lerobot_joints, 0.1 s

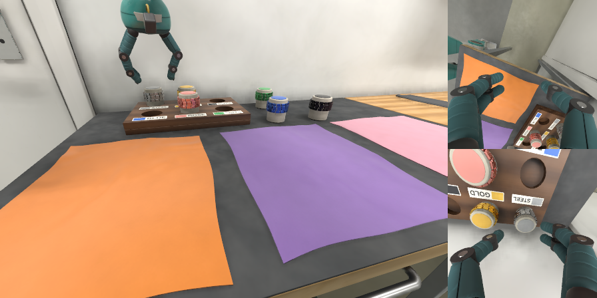R joints 105 21 -47 58 -124 92 130, 670 26 899, 30 8 -95, -19 98 2, 60, tips 0 -40 145, 12 37 146, -12 38 147. L joints 103 77 -61 121 -79 95 88, 431 208 931, 0 0 -100, 94 33 0, 61, tips 0 40 145, 12 -39 147, -12 -38 147. Torso joints 392. Base. Head -14 29. Camera 185 -22 944, 85 -22 -48, -25 -97 0
{"right_j1.pos": 105.1, "right_j2.pos": 21.3, "right_j3.pos": -47.3, "right_j4.pos": 57.7, "right_j5.pos": -123.9, "right_j6.pos": 91.7, "right_j7.pos": 130.0, "right_grip.pos": 48, "right_thumb_x.pos": 0.0, "right_thumb_y.pos": -39.7, "right_thumb_z.pos": 145.3, "right_index_x.pos": 11.5, "right_index_y.pos": 37.4, "right_index_z.pos": 146.3, "right_middle_x.pos": -11.5, "right_middle_y.pos": 37.6, "right_middle_z.pos": 146.5, "left_j1.pos": 102.9, "left_j2.pos": 77.4, "left_j3.pos": -60.9, "left_j4.pos": 121.2, "left_j5.pos": -78.8, "left_j6.pos": 94.6, "left_j7.pos": 88.4, "left_grip.pos": 49, "left_thumb_x.pos": 0.0, "left_thumb_y.pos": 39.8, "left_thumb_z.pos": 145.4, "left_index_x.pos": 11.5, "left_index_y.pos": -39.1, "left_index_z.pos": 146.7, "left_middle_x.pos": -11.5, "left_middle_y.pos": -38.5, "left_middle_z.pos": 146.8, "t1.pos": 392.4, "forward.pos": 0.0, "left.pos": 0.0, "turn_left.pos": 0.0, "pan.pos": -14.4, "tilt.pos": 28.6}

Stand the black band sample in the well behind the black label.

{"right_j1.pos": 102.2, "right_j2.pos": 27.8, "right_j3.pos": -45.7, "right_j4.pos": 68.1, "right_j5.pos": -122.3, "right_j6.pos": 95.7, "right_j7.pos": 132.4, "right_grip.pos": 48, "right_thumb_x.pos": 0.0, "right_thumb_y.pos": -39.6, "right_thumb_z.pos": 145.3, "right_index_x.pos": 11.5, "right_index_y.pos": 37.8, "right_index_z.pos": 146.4, "right_middle_x.pos": -11.5, "right_middle_y.pos": 38.1, "right_middle_z.pos": 146.6, "left_j1.pos": 102.9, "left_j2.pos": 77.4, "left_j3.pos": -60.9, "left_j4.pos": 121.2, "left_j5.pos": -78.8, "left_j6.pos": 94.6, "left_j7.pos": 88.4, "left_grip.pos": 49, "left_thumb_x.pos": 0.0, "left_thumb_y.pos": 40.6, "left_thumb_z.pos": 145.5, "left_index_x.pos": 11.5, "left_index_y.pos": -39.4, "left_index_z.pos": 146.7, "left_middle_x.pos": -11.5, "left_middle_y.pos": -39.3, "left_middle_z.pos": 146.8, "t1.pos": 392.3, "forward.pos": 0.1, "left.pos": -0.1, "turn_left.pos": 0.0, "pan.pos": -14.5, "tilt.pos": 28.5}
